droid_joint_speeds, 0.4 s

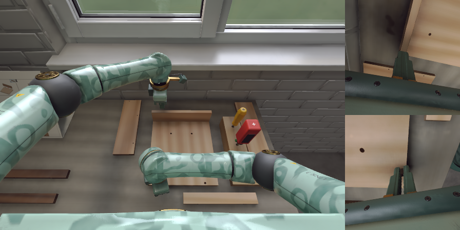R joints 41 5 -90 95 71 -109 19, 254 46 31, 0 0 -100, -97 -25 0, 6. L joints 75 6 -92 55 102 -90 -12, 542 44 130, 1 0 -100, -100 0 -1, 0. Torso joints 397. Base. Head 0 55. Camera 118 0 663, 57 0 -82, 0 -100 0

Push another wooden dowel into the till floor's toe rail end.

[0.02, 0.01, 0.01, 0.07, 0.05, -0.06, 0.05, 0.82, 0.00, 0.00, 0.00, 0.02, 0.00, 0.00, 0.01, 1.00, 0.000, 0.000, 0.000, 0.000, 0.00, 0.00]
